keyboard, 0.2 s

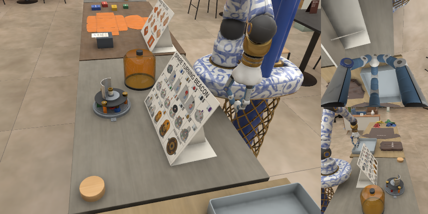R 280 474 667, -3 100 1, 88 3 -47, 19, tips 0 -17 146, 14 8 146, -17 10 146. Base. Camera 722, 2 60 80, 100 -4 0

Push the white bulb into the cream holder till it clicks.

> a3 r47 w2 x15
